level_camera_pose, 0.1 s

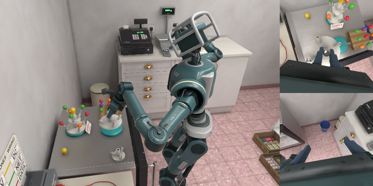R 253 594 1741, -63 75 22, 1 -27 96, 110. L -154 724 948, -43 89 16, 34 0 94, 21. Base. Camera 943, 0 53 85, 100 -1 0
R563649685437575522501473596110 L462681487457589516534500594021 B500500500

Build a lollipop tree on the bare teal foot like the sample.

L461681490457589516534500594014
